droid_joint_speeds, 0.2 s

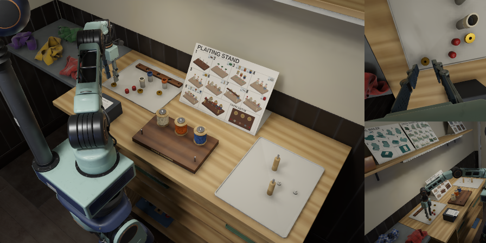R joints -44 68 0 47 1 66 40, 519 466 69, -1 -1 -100, 5 -100 0, 42. Torso joints 442. Base. Camera -352 -660 1103, 56 43 -71, 60 -80 -1

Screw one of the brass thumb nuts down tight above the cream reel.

[0.00, 0.06, 0.00, -0.06, 0.00, 0.00, 0.00, 0.70, 0.000, 0.000, 0.000, 0.00]
